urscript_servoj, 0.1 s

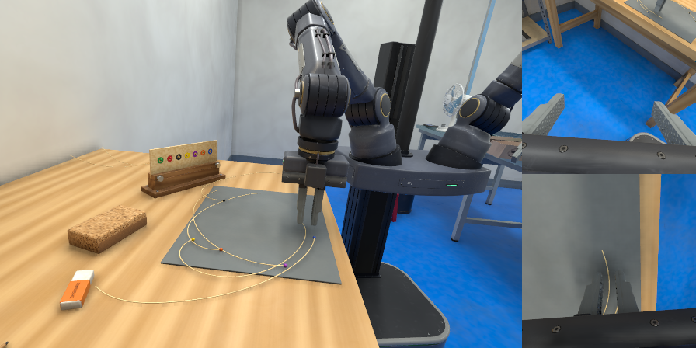R joints 50 39 31 80 -42 63 4, 470 -477 833, -2 1 -100, 19 98 0, 15. L joints -1 17 -5 128 66 35 57, 407 77 938, 32 -73 -60, -88 -46 10, 110. Torso joints 462. Camera 963 -636 1077, -94 12 -31, 11 99 7
servoj([0.8681, 0.6864, 0.5337, 1.3970, -0.7379, 1.0980, 0.0738]) # right
rq_move(220) # right
servoj([-0.0161, 0.2895, -0.0853, 2.2384, 1.1522, 0.6069, 0.9943]) # left
rq_move(0) # left
set_torso([0.462])

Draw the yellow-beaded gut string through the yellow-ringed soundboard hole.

servoj([0.8572, 0.7209, 0.5190, 1.3738, -0.7484, 1.0847, 0.0842]) # right
